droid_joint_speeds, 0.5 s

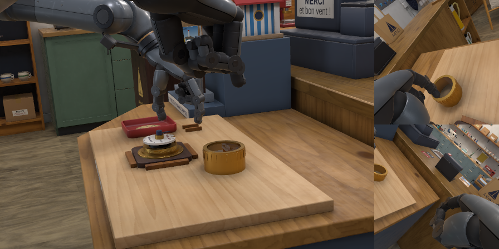R joints 60 87 -28 109 -87 74 -161, 516 -193 1085, 8 3 -100, 92 37 9, 0, tips 35 77 95, 30 110 120, 6 40 65, -13 38 60. L joints 99 91 -96 113 110 -43 -4, 589 245 954, 1 -2 -100, -75 66 -2, 45, tips 17 -4 123, 27 -89 124, 6 -43 74, -13 -40 67. Torso joints 538. Camera 383 -698 1195, 22 94 -26, 97 -24 -7

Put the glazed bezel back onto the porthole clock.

[0.00, 0.00, 0.00, 0.01, 0.00, 0.00, 0.01, 1.00, 0.000, 0.000, 0.000, 0.000, 0.000, 0.000, 0.000, 0.000, 0.000, 0.000, 0.000, 0.000, 0.07, -0.59, -0.04, -0.40, -0.13, 0.02, 0.32, 0.52, 0.000, 0.000, 0.000, 0.000, 0.000, 0.000, 0.000, 0.000, 0.000, 0.000, 0.000, 0.000, 0.002]
